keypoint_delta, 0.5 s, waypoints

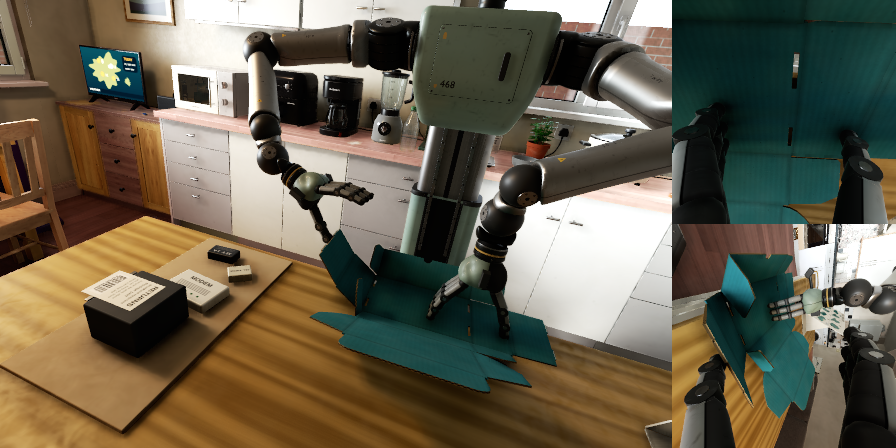R 55 329 717, 79 42 -44, 38 -91 -20, 126, tips 0 -77 144, 23 74 147, 0 74 147, -23 74 147. L 327 474 583, -7 99 -12, 93 3 -36, 126, tips 0 76 145, 23 -73 147, 0 -73 147, -23 -74 147. Base. Camera 1313, 4 43 90, 100 -9 0

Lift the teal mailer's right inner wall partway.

R582456462503494499498502502t500502501i500499500m500499500r500499500 L502511503493498501512502494t500490504i500517505m500499499r500500500 B500500500
